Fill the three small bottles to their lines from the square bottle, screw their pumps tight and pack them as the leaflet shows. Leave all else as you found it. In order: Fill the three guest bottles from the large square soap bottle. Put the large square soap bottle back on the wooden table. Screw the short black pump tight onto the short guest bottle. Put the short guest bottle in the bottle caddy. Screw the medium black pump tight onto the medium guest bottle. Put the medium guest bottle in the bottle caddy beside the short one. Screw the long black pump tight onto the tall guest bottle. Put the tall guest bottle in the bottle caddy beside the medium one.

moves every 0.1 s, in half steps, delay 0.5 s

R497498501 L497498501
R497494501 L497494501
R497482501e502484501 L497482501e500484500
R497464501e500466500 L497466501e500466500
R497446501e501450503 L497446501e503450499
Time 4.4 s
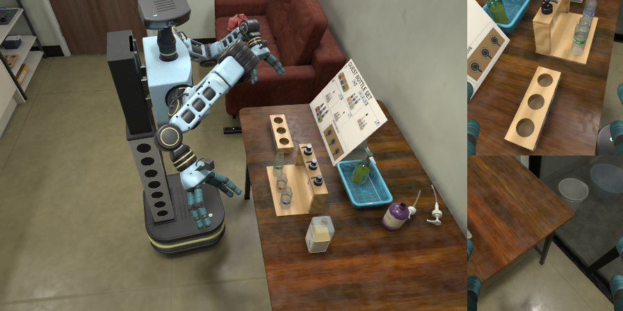C548 R491686371558564450443487419112t519434631i519566631m481566631r481434631e502633459 L535712553536562431410504457112t519566631i519434631m481434631r481566631e465729618

R497436501e501446503 L497436501e504442500
R497436501e501444503 L497434501e504440500
R497440501e501444503 L497438501e502440501
R497440501e499444502 L498440499e502442501
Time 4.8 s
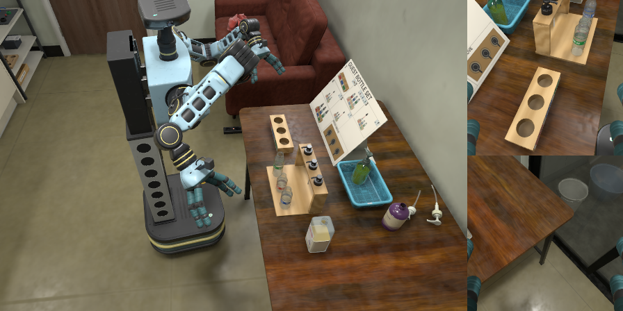C548 R491684371558564450443487419112t519434631i519566631m481566631r481434631e502631459 L535710553536562431410504457112t519566631i519434631m481434631r481566631e465727618

R497444501e500446500 L498444499e500446500
R497444501e502446501 L497446501e500446500
R497452501e501446498 L497454501e496450500
R497466501e501456498 L499466502e494460499
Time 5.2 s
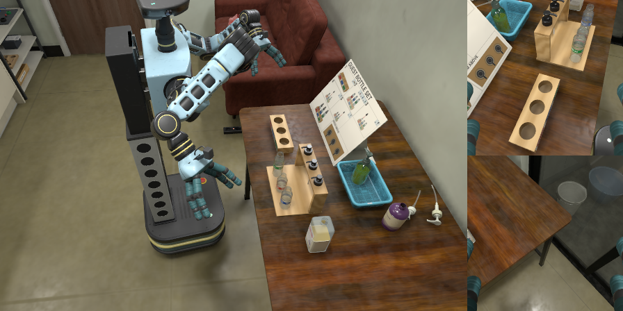C548 R491673371558564450443487419112t519434631i519566631m481566631r481434631e502622459 L535699553536562431410504457112t519566631i519434631m481434631r481566631e466717618

hold
L497494501
hold
hold
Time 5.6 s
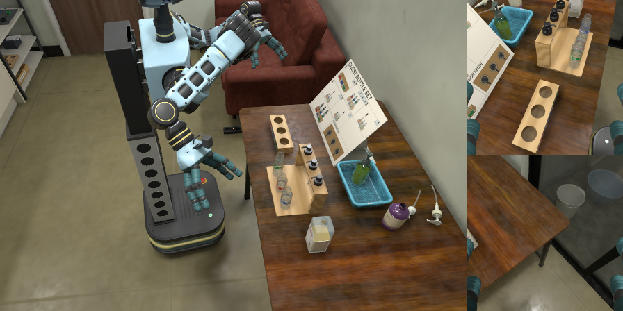C548 R491664371558564450443487418112t519434631i519566631m481566631r481434631e502613459 L535690553536562431410504457112t519566631i519434631m481434631r481566631e466708618

hold
B501497496
B503489486
B505478471
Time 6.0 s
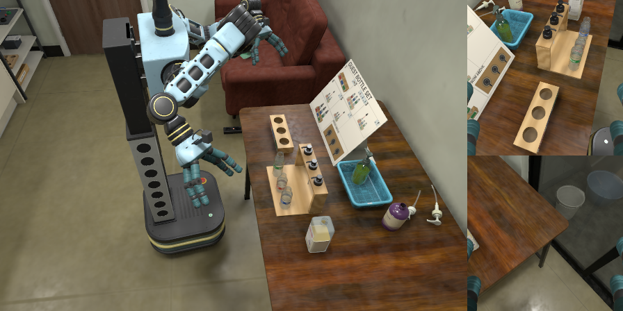C548 R491662371558564450443487419112t519434631i519566631m481566631r481434631e502609459 L535689553536562431410504457112t519566631i519434631m481434631r481566631e465706618

B507467456
B508457444
B509450435
R496502494 B510446429
B510445427
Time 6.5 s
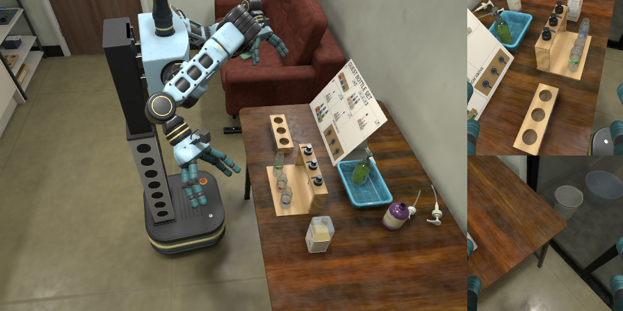C548 R487661369557564448441487420112t519434631i519566631m481566631r481434631e502609452 L537688549535562429409504459112t519566631i519434631m481434631r481566631e471706612

B510447430
B509451435
B508458444
B507467456
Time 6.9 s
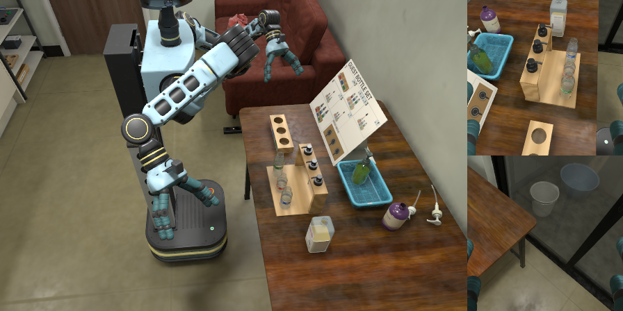C548 R469662341547564439428487431112t519434631i519566631m481566631r481434631e497609420 L549689510522562425403504475112t519566631i519434631m481434631r481566631e497706584

B505478471
B502489486
hold
hold
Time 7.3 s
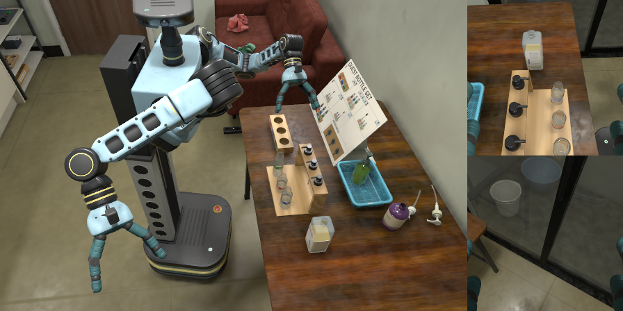C548 R441663315534564431416487447112t519434631i519566631m481566631r481434631e485609388 L554689465506562422400504495112t519566631i519434631m481434631r481566631e517706549

hold
hold
hold
hold
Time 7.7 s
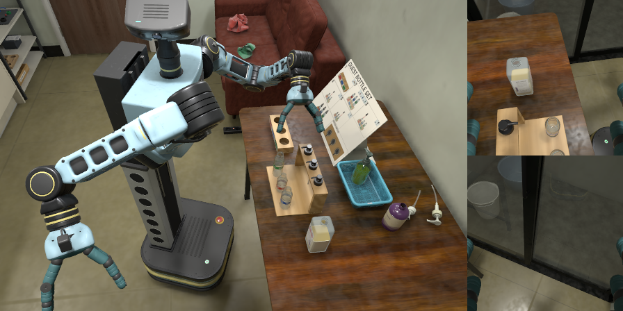C548 R430663307528564429412488454112t519434631i519566631m481566631r481434631e481609380 L553689448500562422400504503112t519566631i519434631m481434631r481566631e521706539

hold
hold
E504501
E518504
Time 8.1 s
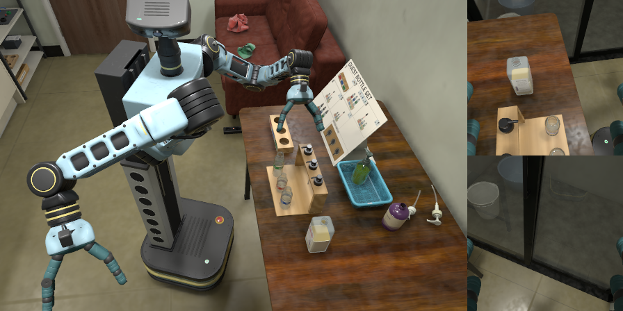C548 R430662308528564429412487454112t519434631i519566631m481566631r481434631e481609380 L553689449500562422400504503112t519566631i519434631m481434631r481566631e521706539

E543509
E573516
E602522
E628528
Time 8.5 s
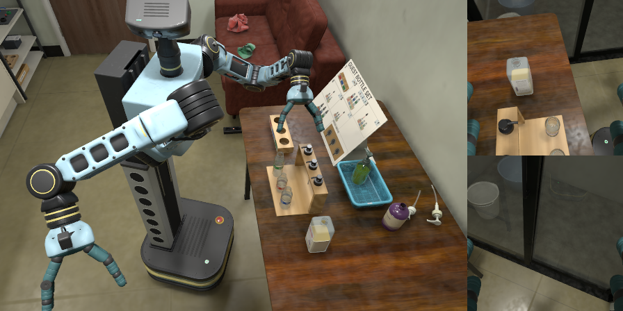C548 R430662308528564429412487454112t519434631i519566631m481566631r481434631e481609380 L553688449500562422400504503112t519566631i519434631m481434631r481566631e521706539

E648532
E661535
E667536
E665536
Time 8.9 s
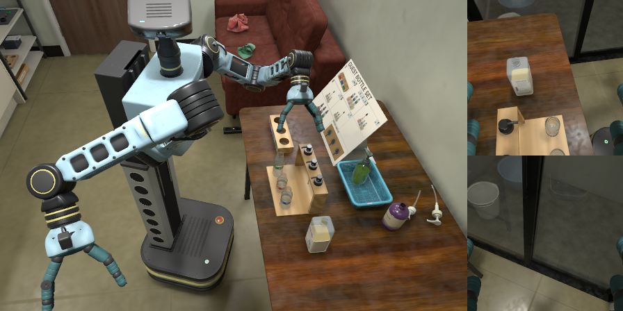C548 R430662308528564429412487454112t519434631i519566631m481566631r481434631e481609380 L553688449500562422400504503112t519566631i519434631m481434631r481566631e521706539

E656534
E640531
E618526
E590520
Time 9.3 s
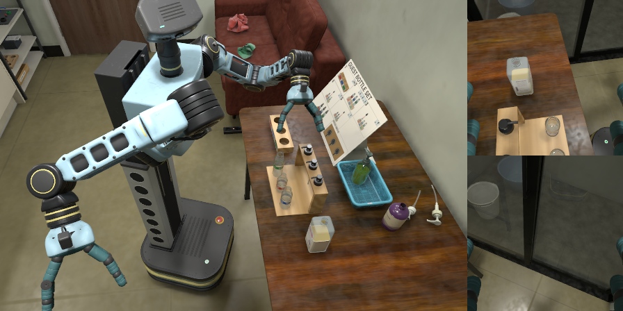C548 R430662308528564429412487454112t519434631i519566631m481566631r481434631e481609380 L553688449500562422400504503112t519566631i519434631m481434631r481566631e521706539

E558513
hold
hold
hold
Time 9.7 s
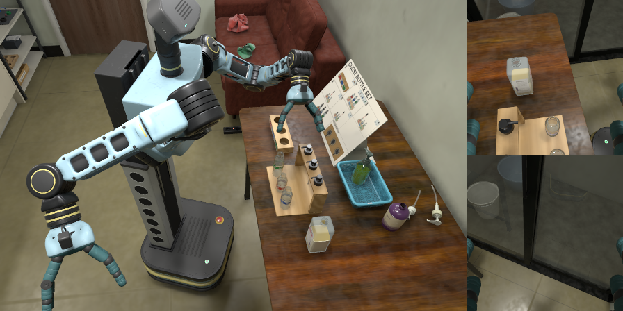C548 R430662308528564429412487454112t519434631i519566631m481566631r481434631e481609380 L553688449500562422400504503112t519566631i519434631m481434631r481566631e521706539

hold
hold
hold
hold
